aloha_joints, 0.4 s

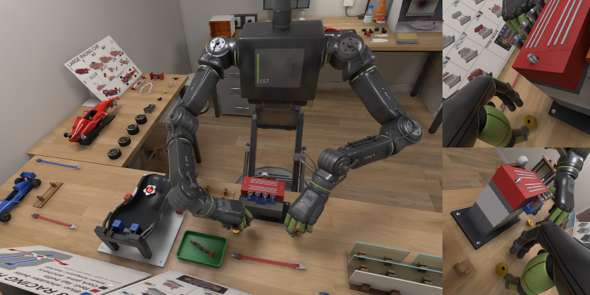R joints 64 18 -58 48 -80 84 88, 558 -87 46, 5 13 -99, -35 93 11, 31, tips 15 24 124, 23 70 125, 6 70 125, -10 40 66, -21 39 60. L joints 47 36 -57 101 41 -59 16, 534 98 46, 14 1 -99, -78 61 -11, 31, tips 15 -24 124, 24 -70 125, 6 -70 125, -10 -40 66, -21 -39 59. Torso joints 412. Base. Camera 950 29 751, -70 -23 -68, -22 97 -10
[0.812, 0.631, -0.998, 1.769, 0.715, -1.024, 0.280, 0.32, 0.015, -0.024, 0.124, 0.024, -0.070, 0.125, 0.006, -0.070, 0.125, -0.010, -0.040, 0.066, -0.021, -0.039, 0.059, 1.113, 0.321, -1.005, 0.841, -1.404, 1.463, 1.540, 0.33, 0.015, 0.024, 0.124, 0.023, 0.070, 0.125, 0.006, 0.070, 0.125, -0.010, 0.040, 0.066, -0.021, 0.039, 0.060, 0.412, 0.000, 0.000, 0.000]

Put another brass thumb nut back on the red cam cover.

[0.786, 0.627, -1.004, 1.750, 0.695, -0.992, 0.276, 0.32, 0.015, -0.024, 0.124, 0.024, -0.070, 0.125, 0.006, -0.070, 0.125, -0.010, -0.040, 0.066, -0.021, -0.040, 0.059, 1.101, 0.305, -1.009, 0.798, -1.407, 1.450, 1.501, 0.33, 0.015, 0.024, 0.124, 0.023, 0.069, 0.125, 0.006, 0.070, 0.125, -0.010, 0.040, 0.066, -0.021, 0.039, 0.060, 0.412, 0.000, 0.000, 0.000]
